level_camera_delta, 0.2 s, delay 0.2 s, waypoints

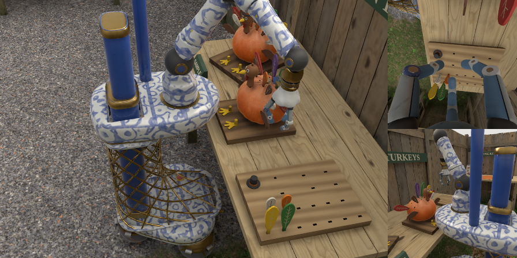R 306 966 1085, -6 100 -4, 97 5 -25, 39, tips 0 -27 146, 24 14 147, -24 13 146. Base. Camera 1230, 0 68 73, 100 0 0

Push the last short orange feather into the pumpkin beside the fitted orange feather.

R504517455498534499501t500501500i500500500m500500500 B500500500
